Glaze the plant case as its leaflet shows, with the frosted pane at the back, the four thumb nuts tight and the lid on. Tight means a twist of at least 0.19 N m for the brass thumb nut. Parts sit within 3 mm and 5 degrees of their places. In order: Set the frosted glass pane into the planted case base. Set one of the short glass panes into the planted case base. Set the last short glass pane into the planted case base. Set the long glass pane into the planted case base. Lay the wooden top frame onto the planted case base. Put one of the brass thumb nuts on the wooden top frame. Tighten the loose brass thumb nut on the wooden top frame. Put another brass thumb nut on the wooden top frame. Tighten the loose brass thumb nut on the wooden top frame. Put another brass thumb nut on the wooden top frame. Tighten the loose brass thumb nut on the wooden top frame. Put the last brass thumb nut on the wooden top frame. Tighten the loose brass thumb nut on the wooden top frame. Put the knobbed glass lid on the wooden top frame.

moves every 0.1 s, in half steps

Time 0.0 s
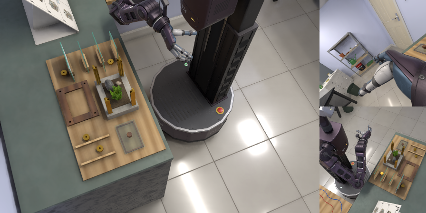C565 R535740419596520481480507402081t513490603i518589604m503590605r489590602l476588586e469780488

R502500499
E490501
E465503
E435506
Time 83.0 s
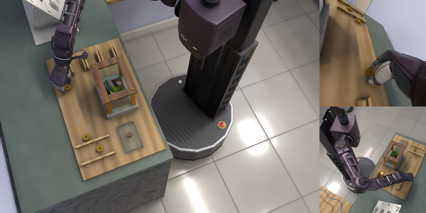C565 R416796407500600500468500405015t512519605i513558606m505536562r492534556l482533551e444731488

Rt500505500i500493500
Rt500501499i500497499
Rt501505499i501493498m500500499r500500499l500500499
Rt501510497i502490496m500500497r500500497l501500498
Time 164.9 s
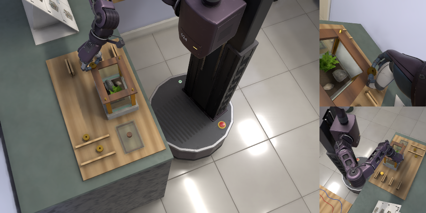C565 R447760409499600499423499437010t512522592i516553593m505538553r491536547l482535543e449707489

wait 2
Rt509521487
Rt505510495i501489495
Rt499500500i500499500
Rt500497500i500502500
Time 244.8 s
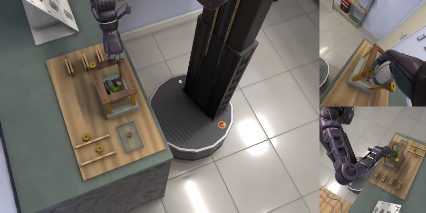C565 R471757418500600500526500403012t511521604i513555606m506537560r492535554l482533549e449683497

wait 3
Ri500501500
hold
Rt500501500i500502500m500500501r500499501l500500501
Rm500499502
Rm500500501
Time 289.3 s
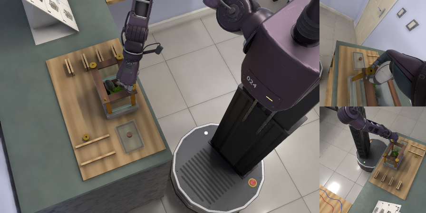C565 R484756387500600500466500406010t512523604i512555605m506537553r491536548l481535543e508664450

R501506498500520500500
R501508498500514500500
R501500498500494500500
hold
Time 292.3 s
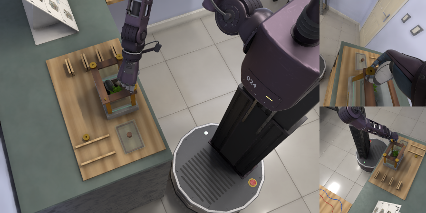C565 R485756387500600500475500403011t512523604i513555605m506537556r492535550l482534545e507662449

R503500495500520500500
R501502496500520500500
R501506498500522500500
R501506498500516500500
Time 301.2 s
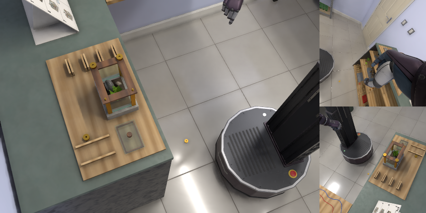C565 R576747456500600500462500407024t512514604i512565606m505536562r492533556l482533550e616653504

hold
R499502496
R500506497e500508500
R500514497e501516502
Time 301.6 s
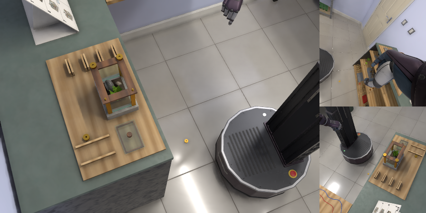C565 R575748456500600500462500407024t512514604i512565606m505536562r492533556l482533550e616654504

R500520497e503522500
R499526496e500528500
R500534497e500536500
R500538497e500540500
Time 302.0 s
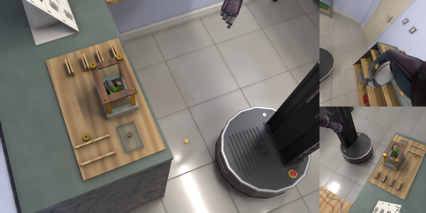C565 R576754456500600500462500407024t512514604i512565606m505536562r492533556l482533550e616659504

R500546497e500548500
R499550496e497552500
R499552496e498552501
R500546497e500548500
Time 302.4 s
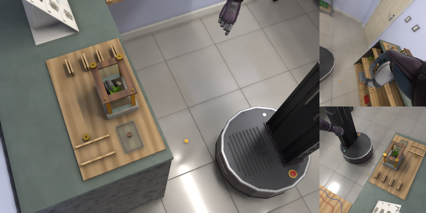C565 R575763456500600500462500407024t512514604i512565606m505536562r492533556l482533550e616669504

R500546497e500548500
R500544497e500546500
R499544496e500546500
R499542496e500546500
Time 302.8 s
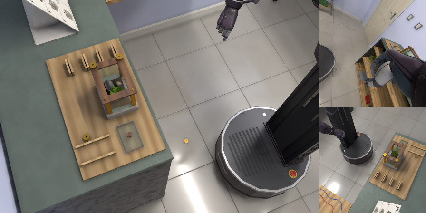C565 R575774456500600500462500407024t512514604i512565606m505536562r492533556l482533550e616679504

R500542497e500542500
R500542497e500544500
R500542497e500544500
R499538496e503542500
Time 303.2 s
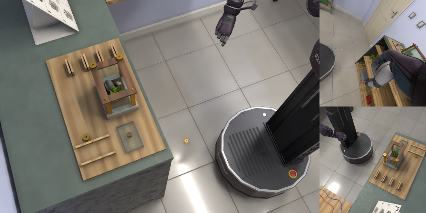C565 R576783456500600500462500407024t512514604i512565606m505536562r492533556l482533550e616688504

R500542497e502544499
R500546497e500548500
R499546498e500548500
R497544497e501548502
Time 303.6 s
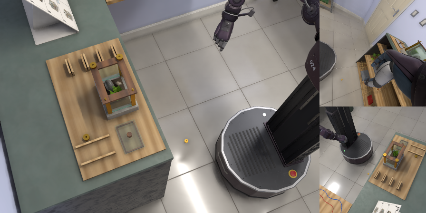C565 R575792456500600500462500407024t512514604i512565606m505536562r492533556l482533550e616697504

R500540497e501542502
R502536496e500538500
R500536497e500538500
R500536497e500538500
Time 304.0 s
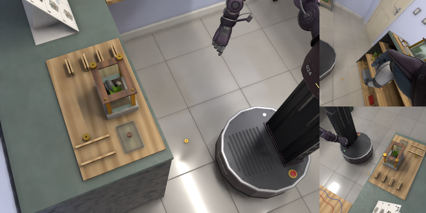C565 R575800456500600500462500407024t512514604i512565606m505536562r492533556l482533550e616705504

R500534497e500536500
R500536497e500538500
R500536497e500538500
R499538496e500540500
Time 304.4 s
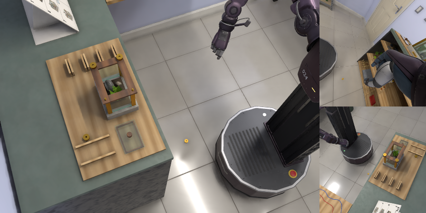C565 R576806456500600500462500407024t512514604i512565606m505536562r492533556l482533550e616712504

R499542496e500544500
R500546497e500548500
R499542498e500544500
R499542498e500544500
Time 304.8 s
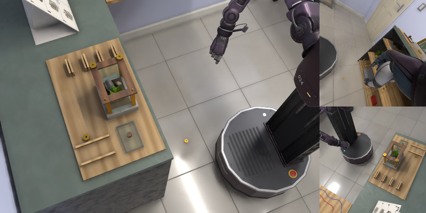C565 R575817456500600500462500407024t512514604i512565606m505536562r492533556l482533550e616722504

R500542497e500544500
R500544497e500544500
R500542497e503544500
R500546497e500548500
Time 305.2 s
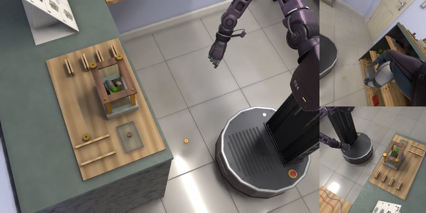C565 R575826456500600500462500407024t512514604i512565606m505536562r492533556l482533550e616731504

R500542497e500544500
R499542498e500544500
R499544498e500546500
R500544497e501546502
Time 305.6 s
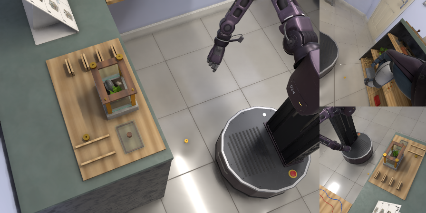C565 R575835456500600500462500407024t512514604i512565606m505536562r492533556l482533550e616740504

R500538497e501540502
R500530497e500534500
R500530497e500532500
R500530497e500532500
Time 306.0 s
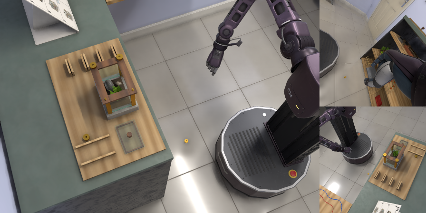C565 R576842456500600500462500407024t512514604i512565606m505536562r492533556l482533550e616747504

R499528498e503532500
R500524497e504528499
R500518497e506522501
R500510497e503514500
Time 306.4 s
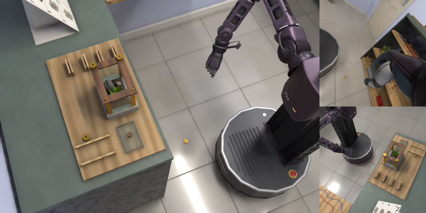C565 R576846456500600500462500407024t512514604i512565606m505536562r492533556l482533550e617753504

R499504498e497502500
Re497502500
hold
hold
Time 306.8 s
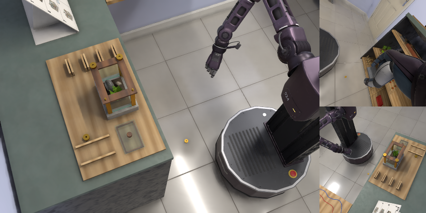C565 R575847456500600500462500407024t512514604i512565606m505536562r492533556l482533550e616753504

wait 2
R500504497
R500512497e500514500
R500520497e500522500
R499524498e503528500
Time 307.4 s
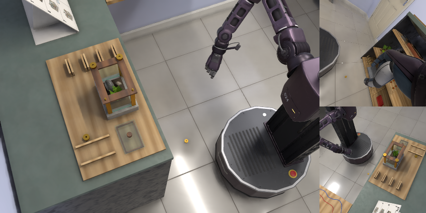C565 R576849456500600500462500407024t512514604i512565606m505536562r492533556l482533550e616755504

R499530498e501532502
R500538497e498538501
R500544497e496542501
R500540497e497540500
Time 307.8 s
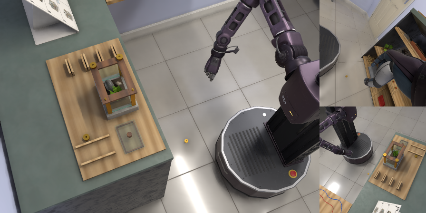C565 R575857456500600500462500407024t512514604i512565606m505536562r492533556l482533550e616763504

R499536498e500538500
R500538497e500540500
R500540497e500542500
R500540497e500542500
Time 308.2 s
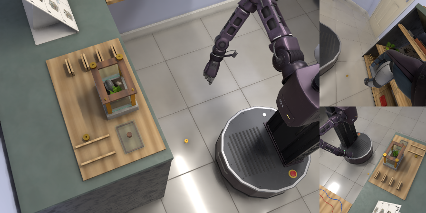C565 R575865456500600500462500407024t512514604i512565606m505536562r492533556l482533550e616771504

R499540498e500540500
R502540499e500542500
R502540499e500540500
R500536497e500540500
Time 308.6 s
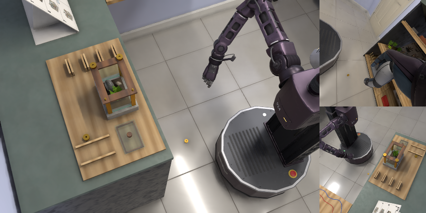C565 R576873456500600500462500407024t512514604i512565606m505536562r492533556l482533550e616779504

R499538498e500540500
R499538498e500540500
R500538497e500540500
R500538497e500540500
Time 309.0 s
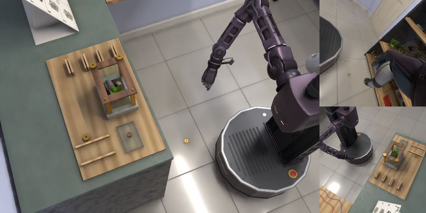C565 R576881456500600500462500407024t512514604i512565606m505536562r492533556l482533550e616787504

R499538498e500542500
R499540498e500542500
R500540497e500542500
R500540497e500542500
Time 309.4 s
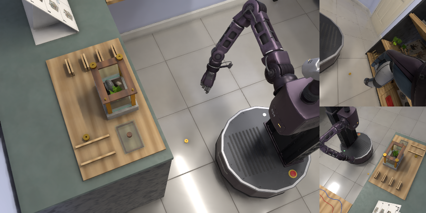C565 R575889456500600500462500407024t512514604i512565606m505536562r492533556l482533550e616795504

R499542498e500544500
R499544498e500546500
R502544499e502546499
R502544499e502546499
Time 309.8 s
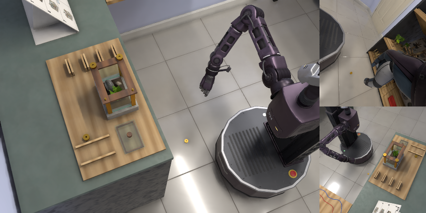C565 R575899456500600500462500407024t512514604i512565606m505536562r492533556l482533550e616804504

R499548498e500550500
R499550498e500552500
R499548498e500550500
R500548497e500550500
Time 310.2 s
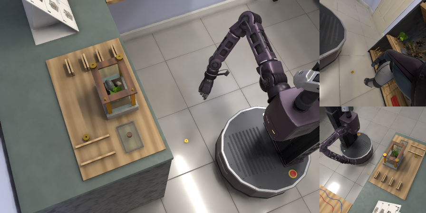C565 R575908456500600500462500407024t512514604i512565606m505536562r492533556l482533550e616815504

R502546499e500548500
R502542499e502544499
R499544498e500546500
R499546498e500548500
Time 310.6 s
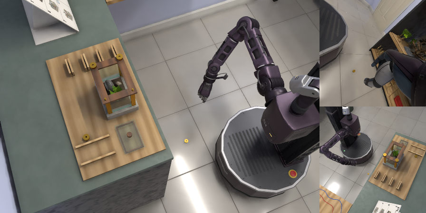C565 R575918456500600500462500407024t512514604i512565606m505536562r492533556l482533550e616824504

R499548498e500550500
R502548499e501550502
R502542499e500544500
R499538498e500540500
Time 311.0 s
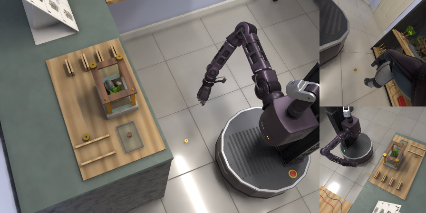C565 R576927456500600500462500407024t512514604i512565606m505536562r492533556l482533550e616834504

R499540498e500542500
R499542498e500544500
R502544499e500546500
R502544499e500544500
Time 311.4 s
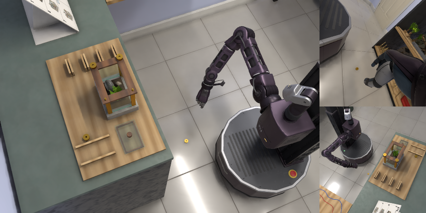C565 R575936456500600500462500407024t512514604i512565606m505536562r492533556l482533550e616842504

R499542498e500544500
R499536498e503540500
R499528498e506534501
R502524499e503526500
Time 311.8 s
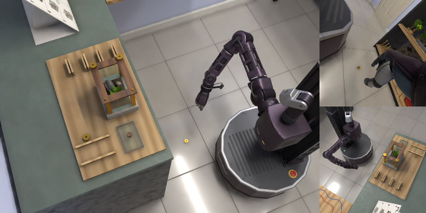C565 R575944456500600500462500407024t512514604i512565606m505536562r492533556l482533550e616851504

R500516500e500516500
R500510500e500514500
Re500508500
hold
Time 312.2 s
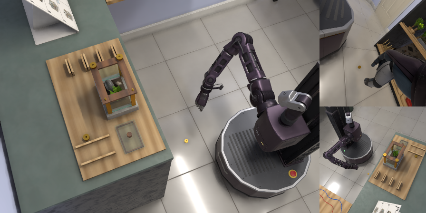C565 R575947456500600500462500407024t512514604i512565606m505536562r492533556l482533550e617853504

hold
hold
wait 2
Re504508502
R499504496500502500500
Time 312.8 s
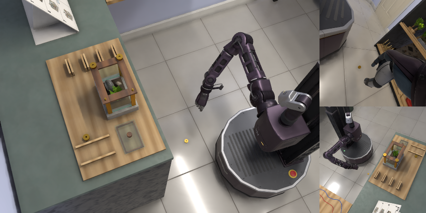C565 R575947456500600500462500407024t512514604i512565606m505536562r492533556l482533550e617853504

R490520485500514500500
R484534477503524500500e469528494
R485534476503522500500e465524492
R491522479498516501500e471512493
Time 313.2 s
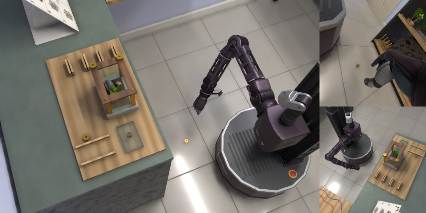C565 R573953452501600501450501413024t512514604i512565606m505536562r492533556l482533550e612857504

R495516484497512500500
R493516485500512500500
R491518486501512502500
R491516486501514502500
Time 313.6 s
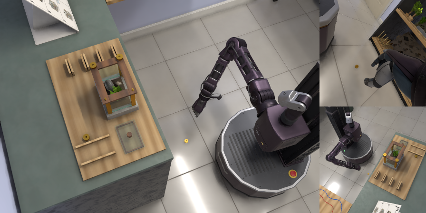C565 R571956449500600500443500418024t512514604i512565606m505536562r492533556l482533550e611862504

R489526480503518500500
R483540470502526499500
R477548462501532502500
R476550460500536503500
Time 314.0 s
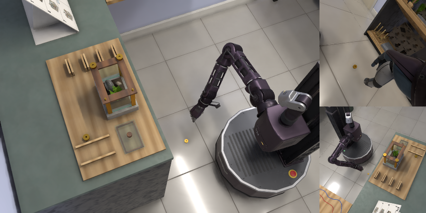C565 R568964443501600501429501430024t512514604i512565606m505536562r492533556l482533550e608873502

R476552460500538503500
R474552459500538500500
R476552460500536500500
R476554460500536500500
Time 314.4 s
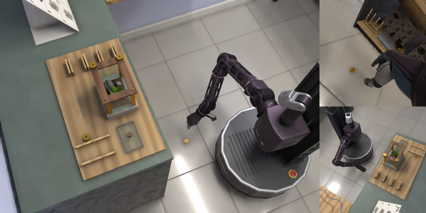C565 R563975435501600500413500451024t512514604i512565606m505536562r492533556l482533550e604888497

R478560461501536502500
R478568461501536502500
R481572467501532502500
R485576471500526500500
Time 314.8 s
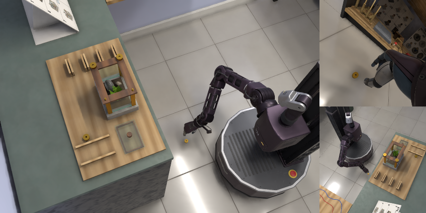C565 R558990427500600500404500473024t512514604i512565606m505536562r492533556l482533550e602905487

R489574480501518502500
R496572488501510502500
R498562494
R499548498500502500500
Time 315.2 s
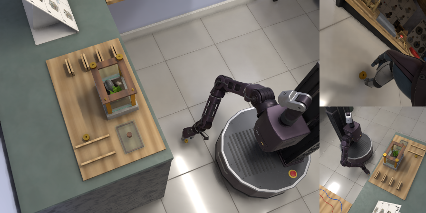C565 R557999425500600500402500479024t512514604i512565606m505536562r492533556l482533550e604917478

R499528498
R500510500
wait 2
R500500500
hold
R500502500
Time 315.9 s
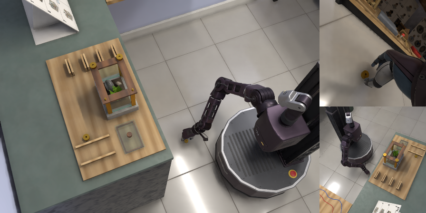C565 R557999425500600500402500480024t512514604i512565606m505536562r492533556l482533550e604919476

R500512500
R500522500
R500526500
R500524500
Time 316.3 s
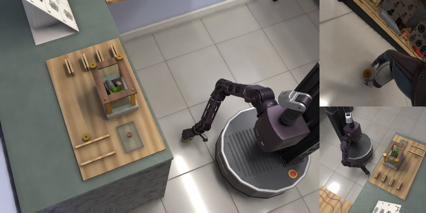C565 R557999425500600500402500480024t512514604i512565606m505536562r492533556l482533550e605921474

R500520500
R500514500
hold
R500502500
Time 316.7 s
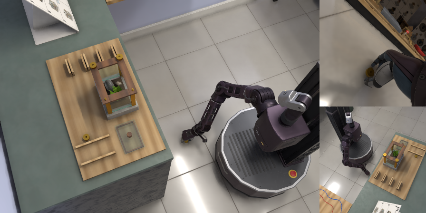C565 R557999425500600500402500480024t512514604i512565606m505536562r492533556l482533550e606923472

hold
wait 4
R498498501
hold
hold
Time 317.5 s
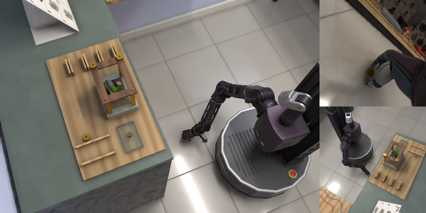C565 R557999425500600500402500480024t512514604i512565606m505536562r492533556l482533550e606923472

Ri500498500
Rt500504501i500494500
hold
Rt500504501i500494500
Rt500505500i500494500
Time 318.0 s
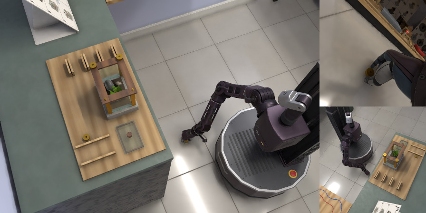C565 R557999425500600500402500480017t512518605i513558606m505536562r492533556l482533550e606923472

Rt500505500i500494500
Rt500506500i500494500
Rt500503500i500497500
Rt501505498i501494498m500500499
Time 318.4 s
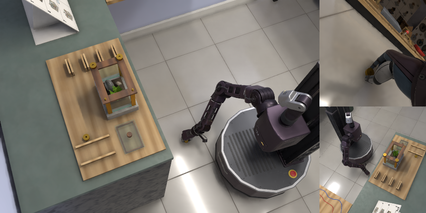C565 R557999425500600500402500480012t512521605i512555606m505536562r492533556l482533550e606923472

Rt501509497i502490496m500500497r500500498l501500498
hold
Rt501510498i501491498m500500497r500500497
Rm500500497l501500498
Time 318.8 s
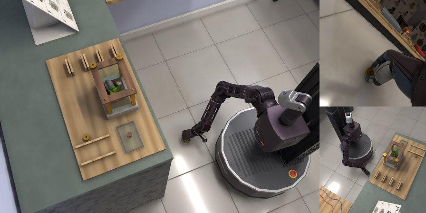C565 R557999425500600500402500480011t512521604i513553605m505537559r492533553l483533548e606923472

Rr500500498
Rm500500497r500500498l500500498
hold
R500494500m500500497r500500498l500500498
R498474501
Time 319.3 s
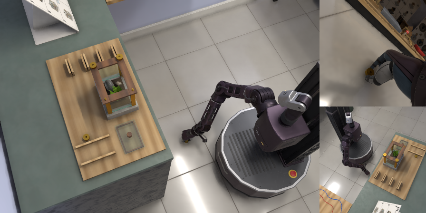C565 R557999425500600500402500480011t512522604i513553606m505537556r492533551l482533546e606923472

R500452503500498500500m500500498r500500498l500501498
R502434506500494500500
R506426511500488500500
R507420518500478500500m500501499r500501499l500501499
